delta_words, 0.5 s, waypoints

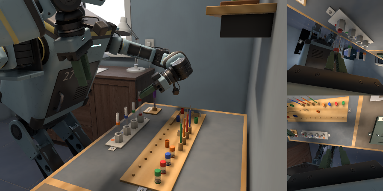R -160 132 593, 10 97 22, -16 24 -96, 26. L -14 289 941, -84 53 -9, 11 0 -99, 9. Base. Camera 414, -1 30 96, 100 2 0

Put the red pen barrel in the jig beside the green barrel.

L down 12 close 9
